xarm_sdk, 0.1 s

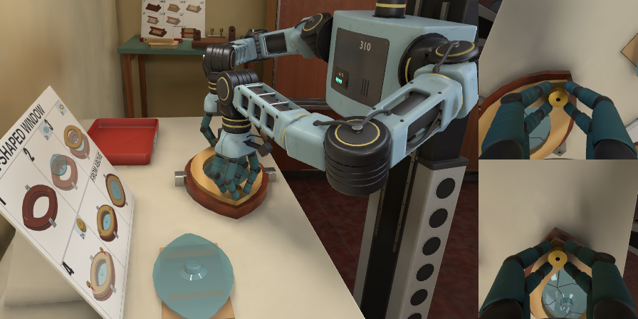R 355 -249 59, 0 0 -100, -95 31 0, 17, tips 18 -17 132, 19 16 131, -19 16 131, -19 -17 131. L 406 32 59, 0 0 -100, 89 45 0, 18, tips 19 17 131, 19 -17 131, -19 -17 131, -19 16 131. Base. Camera 686 822 493, -31 -86 -40, -94 33 3
right.set_servo_cartesian([355.3, -249.0, 59.1, 179.8, 0.0, -107.8])
right.set_gripper_position(128)
right.move_thumb(18.2, -16.7, 131.6)
right.move_index(18.6, 16.3, 131.0)
right.move_middle(-18.6, 16.2, 131.0)
right.move_ring(-18.6, -16.9, 131.1)
left.set_servo_cartesian([406.1, 32.1, 58.7, 179.8, -0.1, 116.7])
left.set_gripper_position(133)
left.move_thumb(18.8, 16.6, 131.4)
left.move_index(18.6, -17.1, 131.1)
left.move_middle(-18.6, -16.7, 130.7)
left.move_ring(-18.6, 16.4, 131.0)
base.move(0.0, 0.0, 0.0)

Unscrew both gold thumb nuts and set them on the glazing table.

right.set_servo_cartesian([355.3, -248.8, 59.4, 179.7, 0.0, -142.8])
right.set_gripper_position(127)
right.move_thumb(18.2, -15.7, 130.6)
right.move_index(18.6, 16.3, 130.7)
right.move_middle(-18.6, 16.9, 131.2)
right.move_ring(-18.6, -16.2, 131.1)
left.set_servo_cartesian([406.1, 32.2, 59.2, 179.9, -0.1, 82.2])
left.set_gripper_position(119)
left.move_thumb(18.8, 15.5, 131.4)
left.move_index(18.6, -16.1, 131.1)
left.move_middle(-18.6, -16.3, 130.6)
left.move_ring(-18.6, 16.3, 131.1)
base.move(-0.2, -0.2, 0.0)
